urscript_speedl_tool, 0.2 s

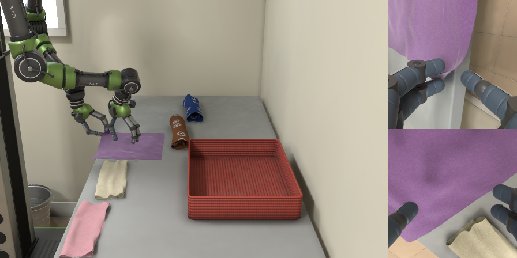R -264 719 1712, 12 99 -7, 86 -14 -50, 77, tips 0 -45 145, 12 50 147, -12 49 147. L -383 770 1908, 72 69 -8, -69 72 1, 16, tips 0 18 146, 12 -16 146, -12 -15 146. Base. Camera 1587, 0 37 93, 100 0 0

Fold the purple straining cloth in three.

speedl(in_tool([-0.066, -0.060, 0.004, -0.12, 0.08, -0.51]), a=5) # right
rq_move(93) # right
set_thumb([0.000, 0.012, -0.001]) # right
set_index([0.000, -0.019, 0.001]) # right
set_middle([0.000, -0.020, 0.004]) # right
speedl(in_tool([0.005, 0.010, 0.003, -0.05, -0.01, 0.00]), a=5) # left
rq_move(207) # left
set_thumb([0.000, 0.017, -0.005]) # left
set_index([0.000, -0.018, 0.000]) # left
set_middle([0.000, -0.020, 0.000]) # left
set_base([0.000, 0.000, 0.00])
